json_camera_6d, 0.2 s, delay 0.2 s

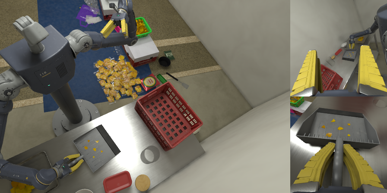R -419 401 1149, 49 -15 86, 62 76 -22, 18. L -177 -339 1005, -23 90 -38, -94 -10 34, 110. Camera 1296, 18 -41 -90
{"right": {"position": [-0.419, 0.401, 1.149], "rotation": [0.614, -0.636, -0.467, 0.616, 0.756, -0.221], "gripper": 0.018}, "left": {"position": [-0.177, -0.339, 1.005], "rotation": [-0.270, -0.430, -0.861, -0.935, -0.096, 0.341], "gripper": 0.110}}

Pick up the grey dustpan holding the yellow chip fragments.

{"right": {"position": [-0.419, 0.398, 1.148], "rotation": [0.591, -0.621, -0.515, 0.604, 0.764, -0.227], "gripper": 0.000}, "left": {"position": [-0.176, -0.339, 1.005], "rotation": [-0.270, -0.430, -0.862, -0.935, -0.096, 0.341], "gripper": 0.110}}
